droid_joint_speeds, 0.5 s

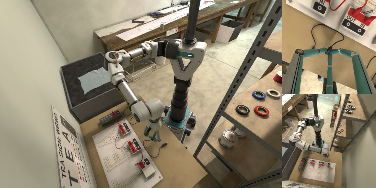R joints 106 22 -113 89 -82 71 6, 553 -7 53, 8 -1 -100, -53 -85 -3, 7, tips 0 -13 199, 4 7 197, -4 6 197. Torso joints 313. Base. Camera 860 178 835, -56 -42 -72, -50 86 -11

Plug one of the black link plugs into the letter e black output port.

[0.24, -0.45, -0.34, 0.43, -0.94, 0.32, 1.07, 1.00, 0.000, 0.000, 0.000, 0.000, 0.000, 0.000, 0.000, 0.000, 0.000, 0.000, 0.000, 0.000, 0.000]
